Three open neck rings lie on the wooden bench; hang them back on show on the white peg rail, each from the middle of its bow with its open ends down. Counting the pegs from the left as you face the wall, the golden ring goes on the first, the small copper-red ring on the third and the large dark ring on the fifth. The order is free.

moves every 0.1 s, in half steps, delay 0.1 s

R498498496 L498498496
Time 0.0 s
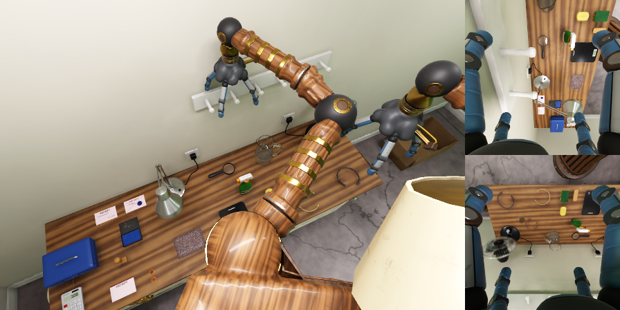C561 R619672357500600500407500536196t500390679i609500679m500609679r391500679e698617291 L497690429500600500593500464196t500610679i610500679m500390679r390500679e570632354

Ri503500499r497500499
Ri513500494r487500494
Ri523500489r477500489
Ri526500486r474500486
Ri522500486r478500486
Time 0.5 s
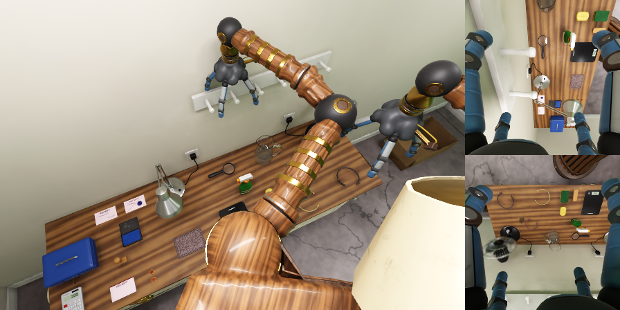C561 R619672357500600500407500536196t500390679i630500670m500609679r370500670e698617291 L497690429500600500593500464196t500610679i610500679m500390679r390500679e570632355

Ri515500488r485500488
Ri509500492r491500492
hold
R500500498t500501500
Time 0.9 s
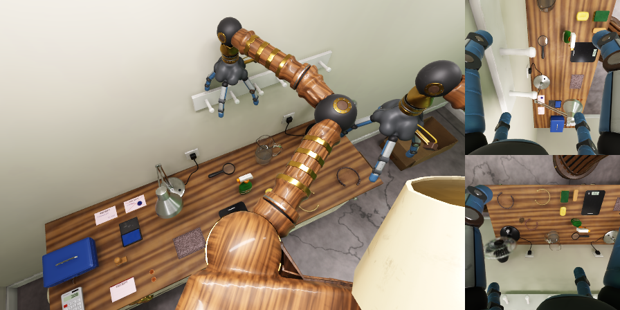C561 R619672357500600500407500536196t500390679i645500658m500609679r355500658e698617291 L497690429500600500593500464196t500610679i610500679m500390679r390500679e570632355

R510510506t500506500m500494500 L491498486
R523526519502504500500t500511500m500489500 L475494467
R541546534502506500500t500511500m500489500 L460490444
R556562547500506500500t500509500m500489500e512542507 L447488428e498490498
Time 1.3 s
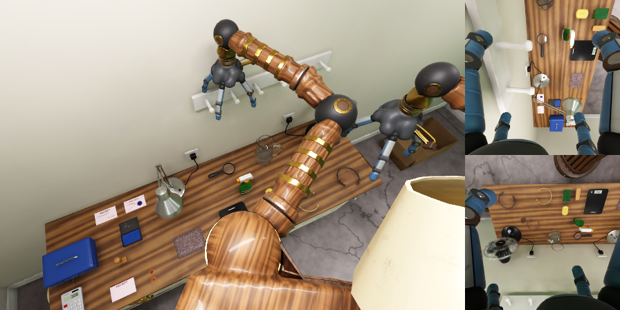C561 R624678362500600500408500538179t500401679i645500657m500599679r355500658e700622291 L492689422500600500593500464196t500610679i610500679m500390679r390500679e571632354

R564574553500508500500t500506500m500489500e510546508 L439486419e494484500
R564576555502508500500t500505500m500489500e508550508 L438486417e490488506
R562578553502508498500t500505500m500489500e506552510 L436486417e486490507
R560580553502508498500t500507500m500489500e501550514 L434486417e482488509
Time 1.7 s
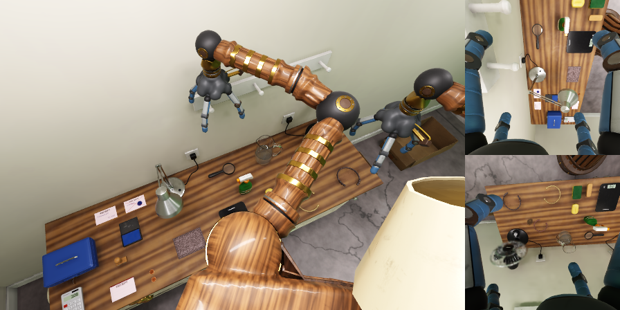C561 R638696375500600499410500543159t500408679i645500657m500587679r355500658e702632292 L479686405500600501593500464196t500610679i610500679m500390679r390500679e569627354

R558582553502508498500t500508500m500489500e499550514 L432488417e477488513
R558582551504508498500t500508500m500489500e497552516 L432488419e473488515
R558582551504508498500t500508500m500489500e493552518 L431486421e469486517
R558584549502508498500t500508500m500489500e489552522 L432486419e463486518
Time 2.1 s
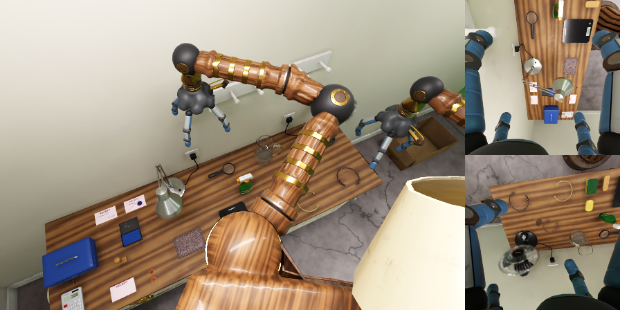C561 R652714387500600499413500548136t500418679i645500657m500574679r355500658e702643295 L465684387500600501593500464196t500610679i610500679m500390679r390500679e563623357

R556586547502508498500t500508500m500488500e485554523 L431486421e459486520
R554586546504510500500t500508500m500488500e481556523 L429486421e453482520
R554588546504508498500t500508500m500488500e477554527 L427486421e449480520
R554590544502508498500t500510500m500487500e471556529 L427486421e443482522
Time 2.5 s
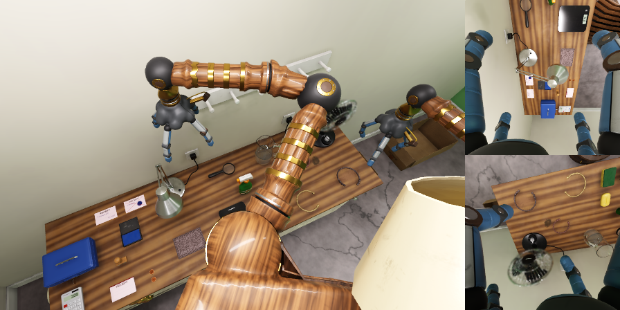C561 R664734398500600499416500554112t500428679i645500657m500560679r355500658e699654299 L450681370500600501593500464196t500610679i610500679m500390679r390500679e552617361

R548592540502508498500t500511500m500487500e467558531 L427486425e439482521
R546594538504508498500t500512499m500487496e463558530 L425486427e435482519
R541590532504508498500t500512500m500487491e463556528 L425486427e427508529
R533580521502506498500t500512500m500488488e463550526 L425486425e420524535
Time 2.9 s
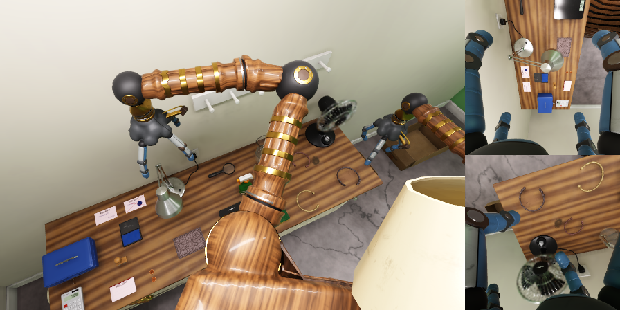C561 R675755407499600499419500559082t500442679i645500657m500544675r355500658e692666305 L434678354500600501593500464196t500610679i610500679m500390679r390500679e535613366

R519564513t500512500m500489487e467538521 L423486429
R512546505504502498500t500513494m500489492 L423486431
R506528498t500513489m500489496 L423486429e415494510
Rt500511488m500491499 L423486429e407524518
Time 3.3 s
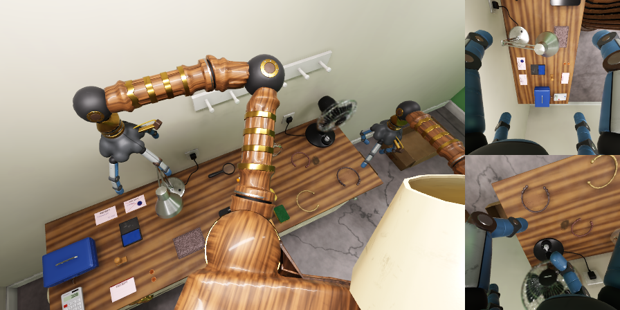C561 R678767409500600499420500560051t500459674i645500657m500530663r355500658e689672307 L417675339501600500593499464196t500610679i610500679m500390679r390500679e514611369

Rt500511489 L423484433e405522512
Rt500510494 L423486437e412500498
R500500498 L421486438e414488488
Rt500505499 L421486436e415486482
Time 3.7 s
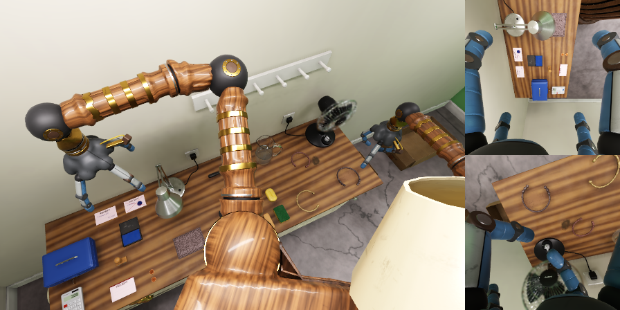C561 R678767409500600500420500560033t500472663i645500657m500524663r355500658e689672307 L399673325501600500593499464196t500610679i610500679m500390679r390500679e490611368

Rt500504500 L421484436e413498482
Rt500494501m500498499 L421484438e404528488
Rt500502500m500499500 L419484440e407526482
L418486442
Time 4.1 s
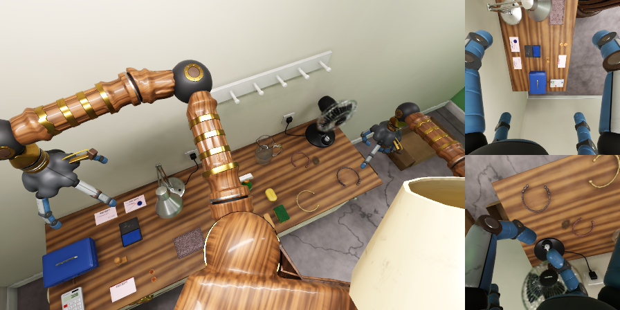C561 R678767409500600500420500560033t500471664i645500657m500523663r355500658e689673307 L380669312501600500593499464196t500610679i610500679m500390679r390500679e467613363

Rt500506499m500501500 L418486442
L418484442
L424486447
L436486453e446492462
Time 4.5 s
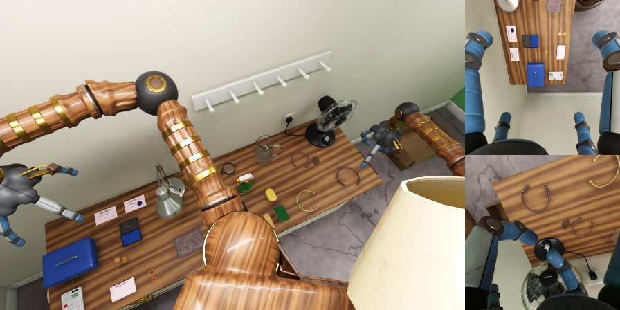C561 R678767409500600500420500560028t500476663i645500657m500524663r355500658e689673307 L362667300501600500593499464196t500610679i610500679m500390679r390500679e448612353

R502498496 L452488464
L465490474
L481496485
L494498492
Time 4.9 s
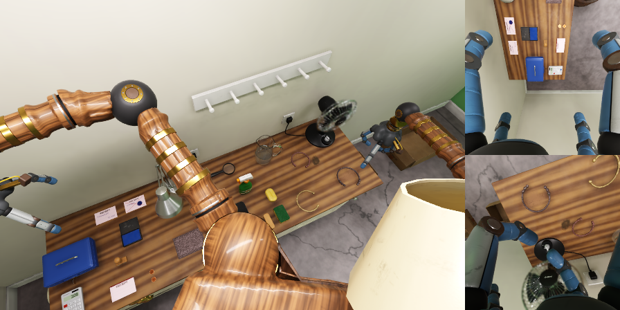C561 R678767409500600500420500560028t500476663i645500657m500524663r355500658e689673307 L353665295501600500593499464196t500610679i610500679m500390679r390500679e440611347

hold
hold
hold
hold
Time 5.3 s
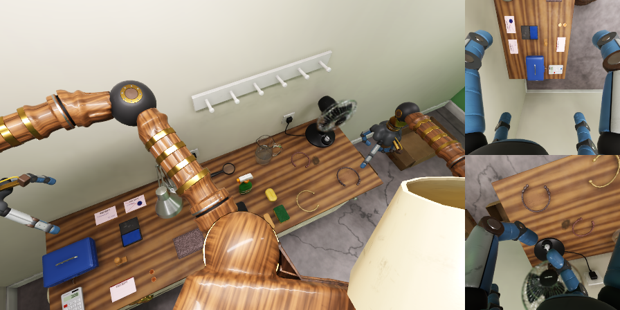C561 R678767409500600500420500560028t500476663i645500657m500524663r355500658e689673307 L353665295500600500593500464196t500610679i610500679m500390679r390500679e440611347

hold
R502496492 L500498492
R502496492 L502496492
hold
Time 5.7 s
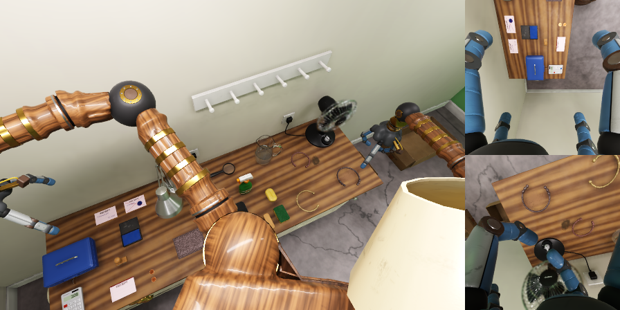C561 R678766409500600500420500560028t500476663i645500657m500524663r355500658e690672306 L352665294500600500593500464196t500610679i610500679m500390679r390500679e439611346

hold
hold
hold
R500500494 L500502494
R500506494e490510508 L500506494e504508504
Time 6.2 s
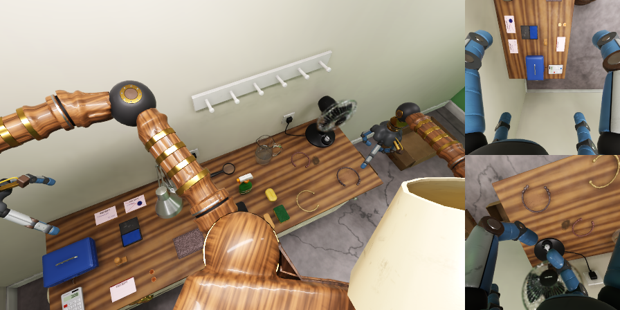C561 R678767409500600500420500560028t500476663i645500657m500524663r355500658e690673306 L353665294500600500593500464196t500610679i610500679m500390679r390500679e439611346

R502514496e490520510 L502514496e506516504
R502522496e490528510 L502522496e506526504
R502528496e490534508 L502528496e506534504
R502534496e490540508 L502534496e504540504
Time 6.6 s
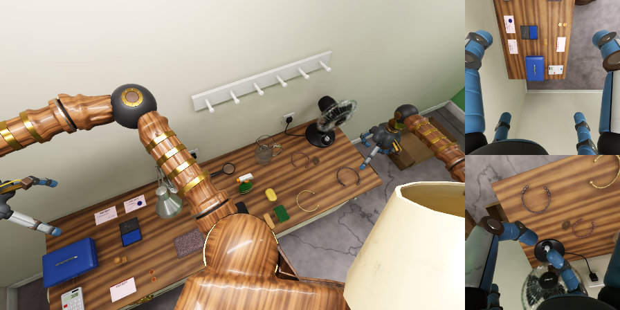C561 R678771409500600500420500560028t500476663i645500657m500524663r355500658e689678306 L353669294500600500593500464196t500610679i610500679m500390679r390500679e440616346

R500542496e488544509 L502542496e504544506
R500546496e488546509 L502544496e504544506
R500542496e488546507 L502542496e504544506
R502536496e490542508 L502538496e504542506
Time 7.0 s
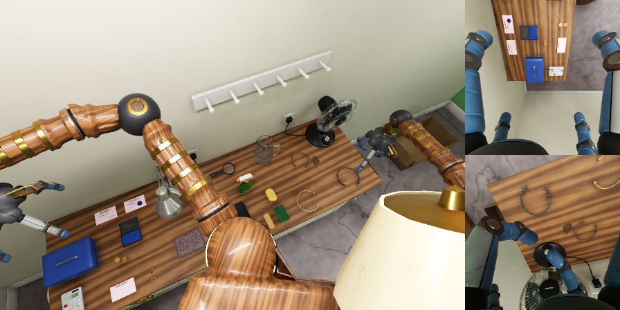C561 R678781409500600500420500560028t500476663i645500657m500524663r355500658e689687306 L353679294500600500593500464196t500610679i610500679m500390679r390500679e439626347

R502534496e490538508 L502534494e504538504
R502534496e490538508 L502532494e504538504
R500532496e490538508 L502532496e504538504
R500532496e492536508 L502532496e506536504
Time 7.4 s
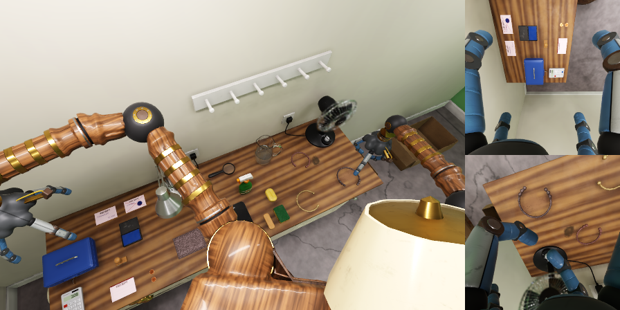C561 R678789409500600500420500560028t500476663i645500657m500524663r355500658e689695307 L353687294500600500593500464196t500610679i610500679m500390679r390500679e439634347

R502536496e490540508 L502536496e504540504
R502536496e490542508 L500536496e504540504
R500536496e490540508 L500536496e504540504
R500534496e492538508 L502534496e504540504
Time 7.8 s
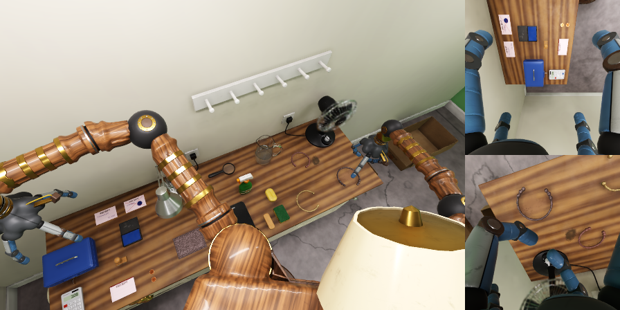C561 R678797409500600500420500560028t500476663i645500657m500524663r355500658e689704307 L353696294500600500593500464196t500610679i610500679m500390679r390500679e439642347

R502534496e492540508 L502534496e506540504
R502538496e490544508 L502538496e504542504
R502536496e490542508 L502536496e504540504
R500534496e492540508 L502534496e504538504
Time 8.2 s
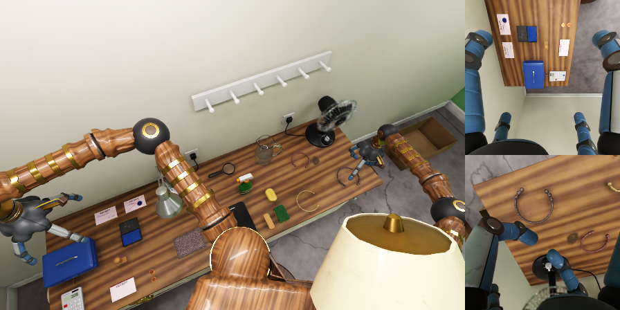C561 R678806409500600500420500560028t500476663i645500657m500524663r355500658e689712307 L353704294500600500593500464196t500610679i610500679m500390679r390500679e440650347

R500534496e492540508 L502534496e504540504
R500540496e490542508 L502538496e504542504
R502538496e490542508 L500538496e504542504
R502536496e492540508 L502536496e504540504
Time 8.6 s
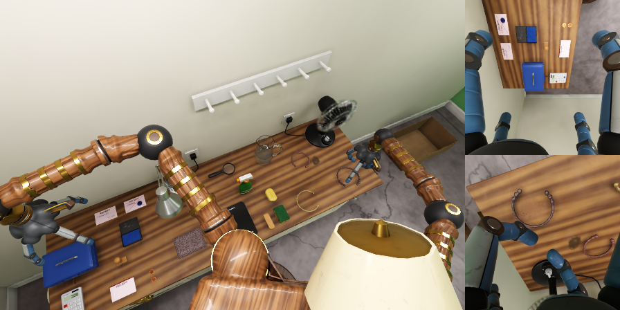C561 R678814409500600500420500560028t500476663i645500657m500524663r355500658e689721307 L353713294500600500593500464196t500610679i610500679m500390679r390500679e440659347

R500534496e492540508 L502534496e504540504
R500536496e490542508 L502536496e504542504
R502536496e492542508 L502536494e504540504
R502536496e492542508 L502536496e504540504
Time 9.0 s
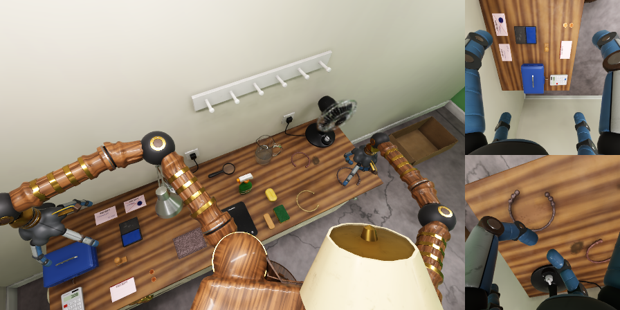C561 R678823409500600500420500560028t500476663i645500657m500524663r355500658e689729307 L353721294500600500593500464196t500610679i610500679m500390679r390500679e440667347

R500536496e490540508 L500536496e504540504
R500534496e490538508 L500534496e504538504
R500532496e492536508 L502532496e504536504
R500532496e492536508 L502532496e504538504
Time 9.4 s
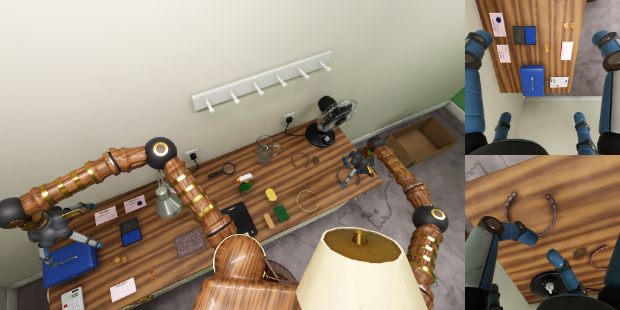C561 R678831409500600500420500560028t500476663i645500657m500524663r355500658e689737307 L353729294500600500593500464196t500610679i610500679m500390679r390500679e440675347

R502534498e492538508 L502534496e504538504
R502536498e490542508 L502536496e504540504
R500534496e492540508 L502534496e504538504
R500534496e492538506 L500532496e504538502
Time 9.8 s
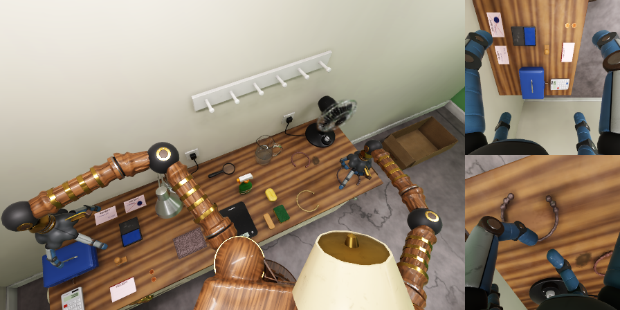C561 R678839409500600500420500560028t500476663i645500657m500524663r355500658e689745307 L353737294500600500593500464196t500610679i610500679m500390679r390500679e440684347

R502530496e494538506 L500530496e504538502
R502526496e494536506 L502526496e504536502
R500516496e494526508 L502518496e504526502
R500510496 L502510496e504514502
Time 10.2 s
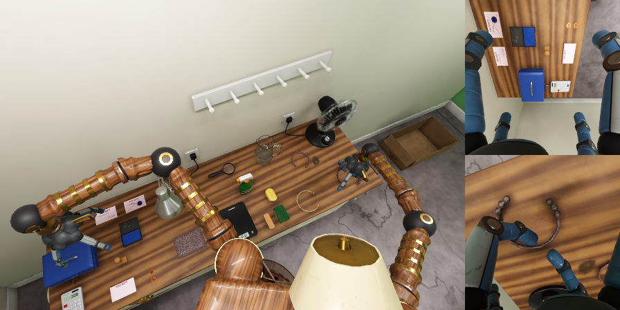C561 R678846408500600500420500560028t500476663i645500657m500524663r355500658e689752306 L353744294500600500593500464196t500610679i610500679m500390679r390500679e440690346

hold
hold
R489512520
R476528541
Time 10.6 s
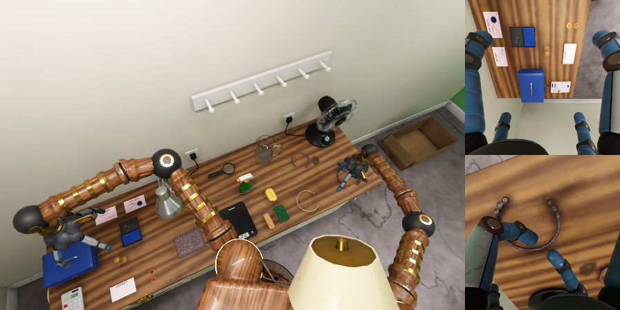C561 R678847409500600500420500560028t500476663i645500657m500524663r355500658e687753308 L353745294500600500593500464196t500610679i610500679m500390679r390500679e440691346

R472538547
R476542541500498498500
R487544521
R496542504
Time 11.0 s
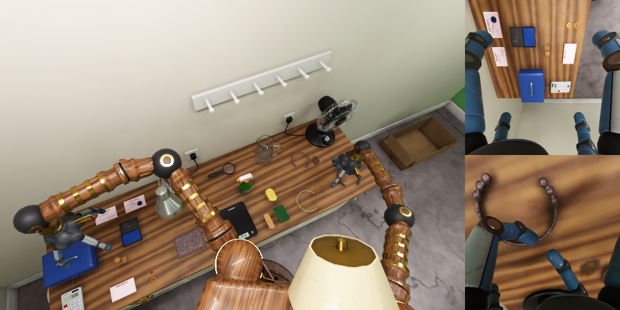C561 R672856419500600499419500559028t500476663i645500657m500524663r355500658e671760318 L353745294500600500593500464196t500610679i610500679m500390679r390500679e440691347

R502538494
R502532494
R500518496
L500500500
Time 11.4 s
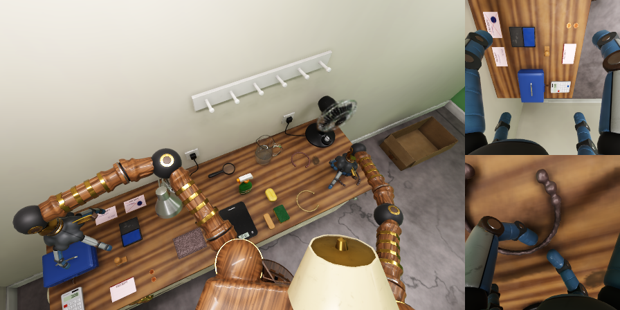C561 R673863419500600499419500559028t500476663i645500657m500524663r355500658e667764318 L353745294500600500593500464196t500610679i610500679m500390679r390500679e440691346

hold
hold
R502502496
R502506496
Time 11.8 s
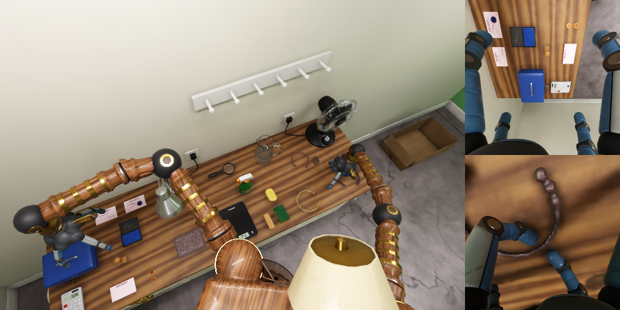C561 R672864419500600500419500559028t500476663i645500657m500524663r355500658e667764319 L353745294500600500593500464196t500610679i610500679m500390679r390500679e440691346

hold
Rm500500501 L500498496
hold
Rt500499501
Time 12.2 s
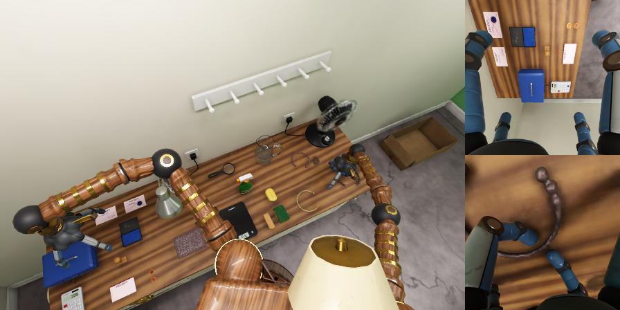C561 R673864419500600500419500559028t500477662i645500657m500524662r355500658e666764319 L353745294500600500593500464196t500610679i610500679m500390679r390500679e440691346

Rt500502501m500498501
Rt500504501m500496501
hold
Rt500505500m500495500
Rt500505500m500495500
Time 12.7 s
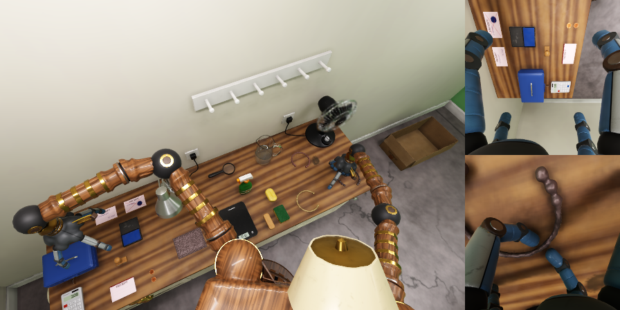C561 R673864419500600500419500559020t500481663i645500657m500520663r355500658e667764319 L353745294500600500593500464196t500610679i610500679m500390679r390500679e440691346

Rt500505500
Rt500504501m500496501
Rt500504501m500496501
Rt500504501m500496501
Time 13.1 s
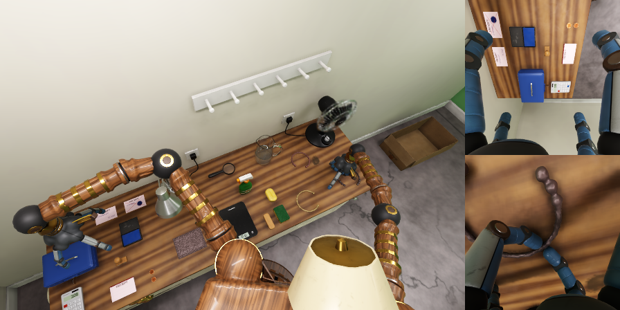C561 R673864419500600500419500559008t500487662i645500657m500514662r355500658e667764319 L353745294500600500593500464196t500610679i610500679m500390679r390500679e440691346

Rt500504501m500496501
Rt500500499m500498499
Rt500503497i497500503m500494495r503500503
Rt500506494i494500505m500490491r506500505
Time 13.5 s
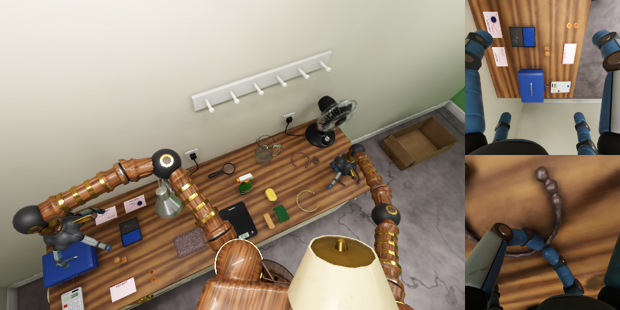C561 R672864419500600500419500559004t500489663i645500657m500512663r355500658e666764319 L353745294500600500593500464196t500610679i610500679m500390679r390500679e440691346

Ri492500506m500490492r508500506
R500500494t500505496i492500506m500492494r508500506
R500490494504502506500t500502499i492500506m500496498r508500506
R502480492509502512500i494500504m500497499r506500504e543490480
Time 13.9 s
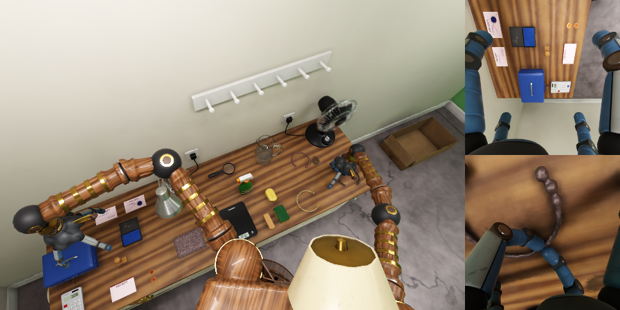C561 R672864419500600500420500559002t500490661i639500663m500511661r361500663e669764318 L353745294500600500593500464196t500610679i610500679m500390679r390500679e440691346

R504470490515500519500i495500504r505500504
R507460488519502525500t500503498i496500503m500496497r504500503
R507452484523506531500i496500503m500494496r504500503
R507448480526510535500t500504497i495500504r505500504
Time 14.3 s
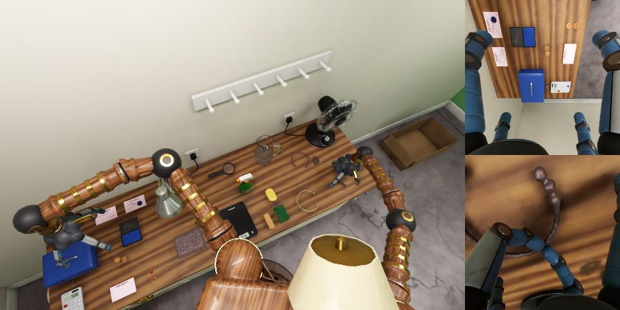C561 R673858418485598512422481560002t500490662i632500668m500511662r368500668e687763305 L353745294500600500593500464196t500610679i610500679m500390679r390500679e440691346

R507448476528512535500t500505497i495500503m500493495r505500503
R507450474528514535500t500506496i494500503m499492494r506500503e568538407
R507454470530516535500i496500502m499491493r504500502e558546402
R509458468531516533500t500507495i495500503m499490493r505500503
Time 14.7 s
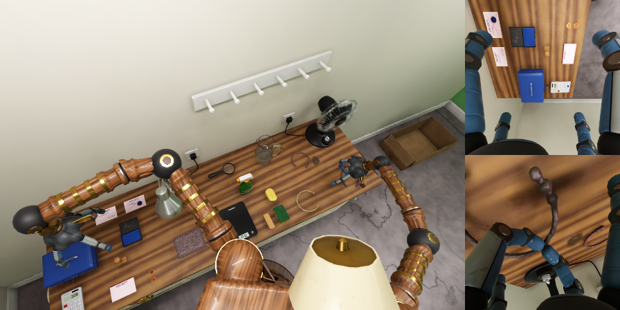C561 R673847415464587534437450559002t500490662i625500672m500511662r375500672e704771283 L353745294500600500593500464196t500610679i610500679m500390679r390500679e440691346

R508462464533518531500i495500503m500489492r505500503
R508466462533518529500t500507494i493500503r507500503
R508466460535518530500
R508470458535518530500i496500502r504500502e491588395
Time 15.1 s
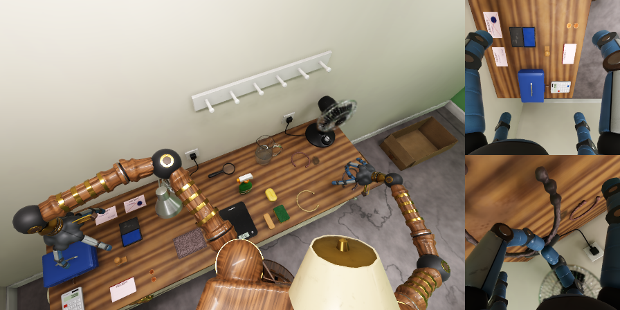C561 R674838408454566559458425551001t500490663i619500675m500511662r381500675e709787259 L353745294500600500593500464196t500610679i610500679m500390679r390500679e440691346

R508474454535518528500
R508474452537516526500
R508464452537516524500
R508454452537516522500
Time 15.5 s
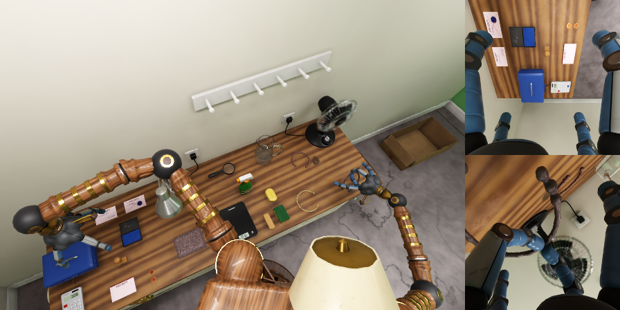C561 R676831399453538579480407532001t500490663i617500677m500511662r383500677e701808236 L353745294500600500593500464196t500610679i610500679m500390679r390500679e440691346

R508440452537514520500e421584434
R508432456537510520500e422572453
R508438464529508515500
R505452474522504511500
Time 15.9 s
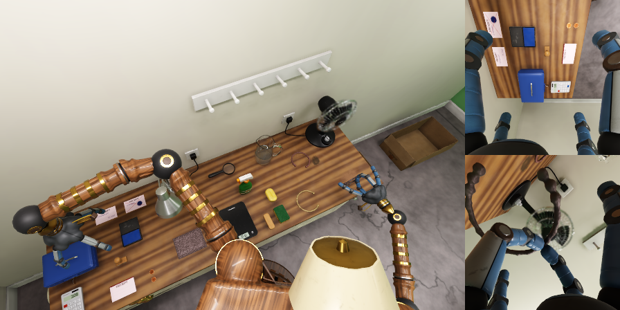C561 R678817390458508590496400508001t500490663i616500677m500510662r384500677e685824224 L352745294500600500593500464196t500610679i610500679m500390679r390500679e440691346

R503474486
R500492494504500502500
hold
hold
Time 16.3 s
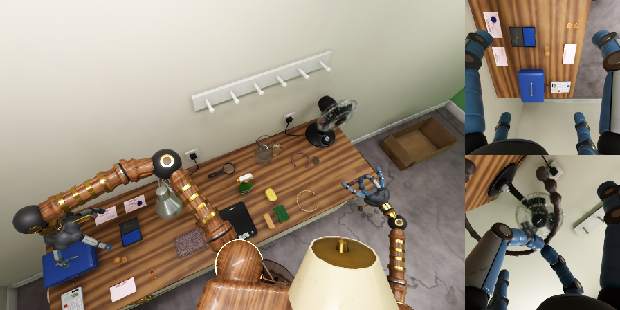C561 R678812388459501591500400501001t500490663i616500677m500510662r384500677e681826223 L353745294500600500593500464196t500610679i610500679m500390679r390500679e440691347

hold
hold
hold
R500500500
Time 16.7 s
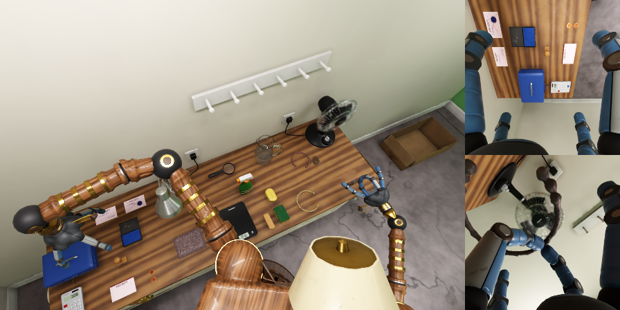C561 R678812388459501591500400501001t500490663i616500677m500510662r384500677e681826223 L353745294500600500593500464196t500610679i610500679m500390679r390500679e440691347

Rt500508494i499500500m500491494r501500500
hold
hold
R498482498502500498500
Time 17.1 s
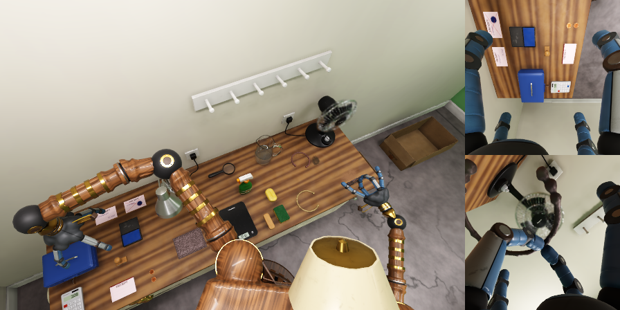C561 R678812388459501591500400501001t500490663i615500677m500510662r385500677e681826224 L353745294500600500593500464196t500610679i610500679m500390679r390500679e440691347

R494464500504500494500
R488446503504500492500e532476505
R480432509504500490500
R465418516505500488500
